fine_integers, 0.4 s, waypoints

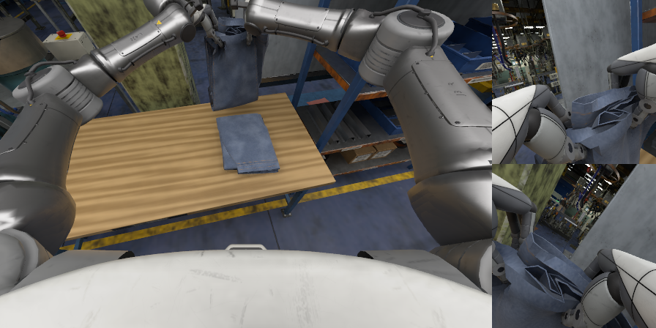R 881 -5 421, 26 10 -96, 95 14 28, 10, tips 15 28 135, 26 54 136, 7 55 137, -11 52 131. L 870 96 420, 23 -50 -83, -94 9 -32, 8, tips 15 -30 136, 26 -53 135, 8 -55 137, -11 -52 132. Base. Head 0 57. Camera 129 1 693, 54 0 -84, 0 -100 0
88073,-536,42088,19419,22622,3758,1045,1470,2776,13535,2561,5402,13570,675,5479,13704,-1105,5198,13123,86994,9646,41997,18411,-22027,8370,810,1496,-2976,13607,2579,-5298,13523,751,-5514,13675,-1138,-5201,13189,0,0,0,-6,9995

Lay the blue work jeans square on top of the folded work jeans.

88287,-818,40186,20343,21539,3715,0,1672,4788,13031,2336,4726,13301,595,4826,13366,-1104,5113,13086,88203,9618,40134,17313,-22699,8351,0,1796,-5178,13008,2324,-4498,13194,635,-4836,13348,-1135,-5147,13165,2,-3,-4,-6,9983
